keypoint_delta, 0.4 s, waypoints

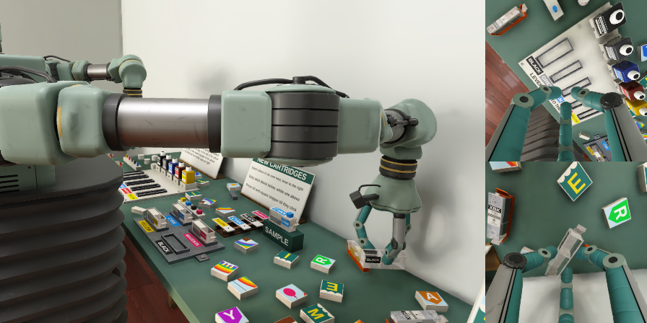R 281 318 591, 0 100 0, 2 0 100, 27, tips 0 -23 147, 18 11 146, -17 11 146. L -345 262 1130, 0 100 0, 83 0 55, 17, tips 0 16 147, 14 -8 147, -14 -9 146. Base. Camera 390, 1 26 97, 100 -5 0

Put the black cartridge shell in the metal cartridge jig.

R450490511510500503490500493t500502499i500499500m501499499 L500500500504500502496500498t500500500i500500499m500501499 B500500500
